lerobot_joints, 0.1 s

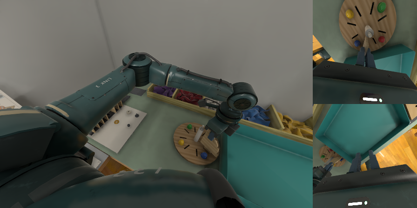R joints 145 74 -125 114 -70 101 -112, 360 -357 1101, -1 1 -100, -51 -86 0, 24. L joints 93 3 -96 89 93 -84 145, 401 -72 944, 0 0 -100, 86 -52 0, 4. Torso joints 396. Base. Head 26 43. Camera 104 36 1329, 66 32 -68, 44 -90 0
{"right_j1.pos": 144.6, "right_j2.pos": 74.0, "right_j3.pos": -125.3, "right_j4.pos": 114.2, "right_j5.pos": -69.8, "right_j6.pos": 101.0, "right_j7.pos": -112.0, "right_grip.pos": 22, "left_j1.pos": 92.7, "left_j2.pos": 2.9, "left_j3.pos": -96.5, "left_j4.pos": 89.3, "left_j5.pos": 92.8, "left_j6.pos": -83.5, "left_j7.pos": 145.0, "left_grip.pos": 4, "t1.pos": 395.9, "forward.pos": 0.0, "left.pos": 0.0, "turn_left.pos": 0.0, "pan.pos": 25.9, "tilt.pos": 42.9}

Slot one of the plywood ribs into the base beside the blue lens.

{"right_j1.pos": 144.6, "right_j2.pos": 74.0, "right_j3.pos": -125.3, "right_j4.pos": 114.2, "right_j5.pos": -69.8, "right_j6.pos": 101.0, "right_j7.pos": -111.9, "right_grip.pos": 22, "left_j1.pos": 92.6, "left_j2.pos": 3.0, "left_j3.pos": -96.5, "left_j4.pos": 89.3, "left_j5.pos": 92.7, "left_j6.pos": -83.5, "left_j7.pos": 145.0, "left_grip.pos": 0, "t1.pos": 395.8, "forward.pos": 0.0, "left.pos": 0.0, "turn_left.pos": 0.0, "pan.pos": 25.8, "tilt.pos": 42.8}
